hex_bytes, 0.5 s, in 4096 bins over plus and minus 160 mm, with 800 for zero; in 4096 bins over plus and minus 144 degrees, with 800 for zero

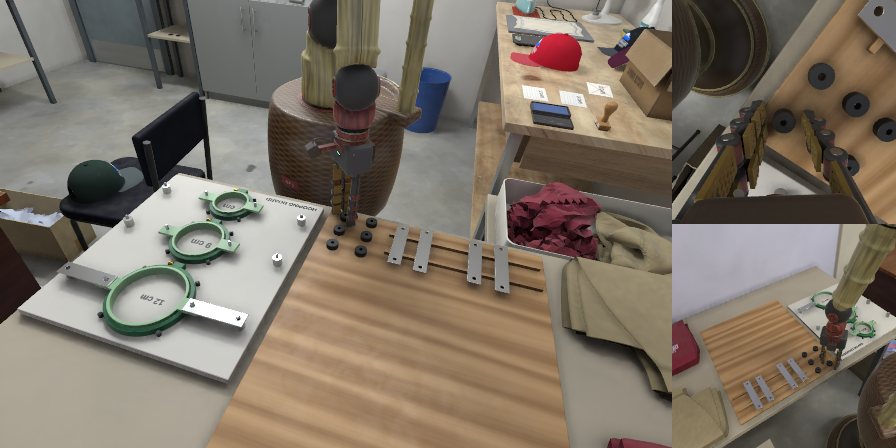R 46 528 678, 0 100 0, 38 0 -92, 38. Base. Camera 559, 3 64 77, 100 -4 0

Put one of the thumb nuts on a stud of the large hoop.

800800800800800800DE7800800800
